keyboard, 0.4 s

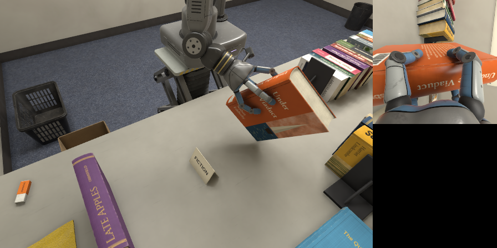R 218 383 434, 81 41 -43, -20 -50 -84, 67, tips 0 -39 122, 39 0 123, 0 41 123, -42 0 123. Camera 579, 1 75 66, 100 -2 0

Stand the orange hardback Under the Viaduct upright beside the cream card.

> a31 f23 w1 k15 e1 l12 x15 thumb 0 0 1 index 1 1 1 middle -1 0 1 ring -1 1 1
